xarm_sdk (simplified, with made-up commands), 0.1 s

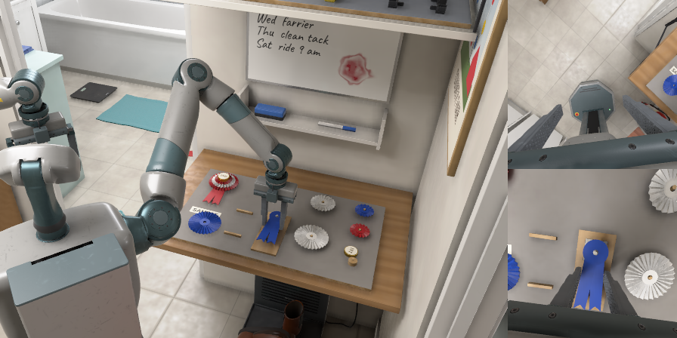R 131 -650 54, 0 0 -100, -77 -64 0, 47. L 358 -55 329, 0 0 -100, 0 -100 0, 128. Base. Camera -825 42 1118, 68 -44 -58, -52 -85 3
right.set_servo_cartesian([131.4, -649.6, 54.2, -179.8, 0.2, -50.2])
right.set_gripper_position(315)
left.set_servo_cartesian([357.9, -54.6, 329.3, -179.9, 0.1, 0.0])
left.set_gripper_position(850)
base.move(0.0, 0.0, 0.0)

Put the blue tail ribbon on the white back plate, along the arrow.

right.set_servo_cartesian([131.2, -649.8, 36.0, -179.8, 0.2, -50.3])
right.set_gripper_position(283)
left.set_servo_cartesian([358.0, -54.6, 329.2, -180.0, 0.1, 0.0])
base.move(0.1, -0.3, 0.0)
